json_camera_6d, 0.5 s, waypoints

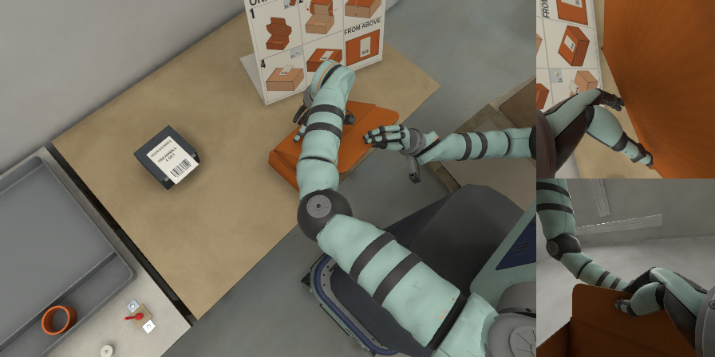R 222 -83 726, -99 12 -3, -2 -41 -91, 0, tips 14 35 104, 17 46 106, 5 42 104. L 77 -127 849, -45 68 58, -13 59 -80, 81, tips 12 10 103, 18 -89 104, 3 -89 105. Base. Camera 858, 5 -34 -94
{"right": {"position": [0.222, -0.083, 0.726], "rotation": [0.118, 0.907, -0.405, -0.020, -0.406, -0.914], "gripper": 0.000, "thumb": [0.014, 0.035, 0.104], "index": [0.017, 0.046, 0.106], "middle": [0.005, 0.042, 0.104]}, "left": {"position": [0.077, -0.127, 0.849], "rotation": [0.884, 0.432, 0.177, -0.130, 0.592, -0.796], "gripper": 0.081, "thumb": [0.012, 0.010, 0.103], "index": [0.018, -0.089, 0.104], "middle": [0.003, -0.089, 0.105]}, "base": [0.000, 0.000, 0.000]}

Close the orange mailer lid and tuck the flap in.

{"right": {"position": [0.216, -0.086, 0.731], "rotation": [0.089, 0.987, -0.135, 0.228, -0.152, -0.962], "gripper": 0.000, "thumb": [0.015, 0.064, 0.088], "index": [0.016, 0.023, 0.094], "middle": [0.004, 0.037, 0.101]}, "left": {"position": [0.076, -0.127, 0.849], "rotation": [0.885, 0.432, 0.176, -0.131, 0.591, -0.796], "gripper": 0.081, "thumb": [0.012, 0.010, 0.104], "index": [0.018, -0.087, 0.105], "middle": [0.003, -0.089, 0.105]}, "base": [0.000, 0.000, 0.000]}
